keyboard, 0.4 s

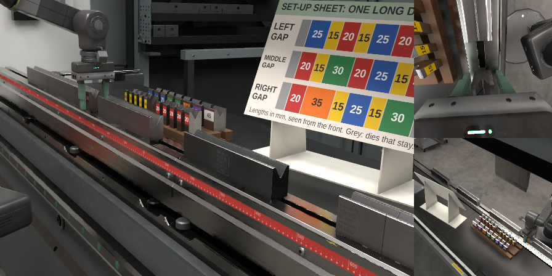R -314 296 1477, 0 100 0, -83 0 -56, 55. Base. Camera 339, 1 25 97, 100 -3 0

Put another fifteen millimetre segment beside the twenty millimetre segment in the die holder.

> r34 s1
